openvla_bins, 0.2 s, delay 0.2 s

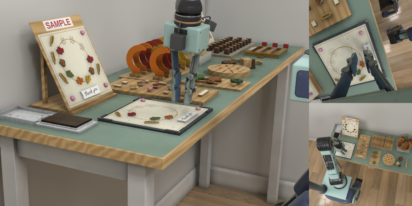R 70 -22 1282, -5 92 40, 84 25 -48, 21. Base. Camera 401, 2 -96 -28

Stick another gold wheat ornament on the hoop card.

129 122 138 126 153 134 39 128 128 128
